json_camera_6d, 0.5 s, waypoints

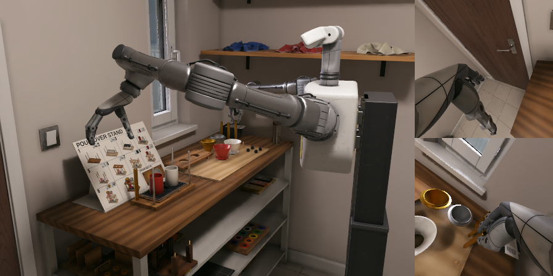R 168 -96 2339, 1 96 27, -85 -13 51, 6, tips 17 39 134, 26 61 135, 7 61 135, -11 46 61. L -300 -3 1241, 1 96 27, 90 -13 41, 104, tips 9 10 133, 25 -112 135, 7 -113 135, -11 -113 131. Base. Camera 1564, -1 -96 -27
{"right": {"position": [0.168, -0.096, 2.339], "rotation": [-0.524, 0.235, -0.819, -0.852, -0.128, 0.508], "gripper": 0.006, "thumb": [0.017, 0.039, 0.134], "index": [0.026, 0.061, 0.135], "middle": [0.007, 0.061, 0.135], "ring": [-0.011, 0.046, 0.061]}, "left": {"position": [-0.300, -0.003, 1.241], "rotation": [-0.430, -0.242, 0.870, 0.903, -0.128, 0.411], "gripper": 0.104, "thumb": [0.009, 0.010, 0.133], "index": [0.025, -0.112, 0.135], "middle": [0.007, -0.113, 0.135], "ring": [-0.011, -0.113, 0.131]}, "base": [0.000, 0.000, 0.000]}

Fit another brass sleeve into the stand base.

{"right": {"position": [0.144, -0.136, 2.277], "rotation": [-0.499, 0.240, -0.833, -0.867, -0.121, 0.484], "gripper": 0.000, "thumb": [0.018, 0.052, 0.130], "index": [0.024, 0.053, 0.133], "middle": [0.007, 0.056, 0.132], "ring": [-0.011, 0.046, 0.060]}, "left": {"position": [-0.300, -0.003, 1.241], "rotation": [-0.430, -0.242, 0.870, 0.903, -0.128, 0.411], "gripper": 0.104, "thumb": [0.009, 0.010, 0.133], "index": [0.025, -0.112, 0.135], "middle": [0.007, -0.113, 0.135], "ring": [-0.011, -0.113, 0.131]}, "base": [0.000, 0.000, 0.000]}
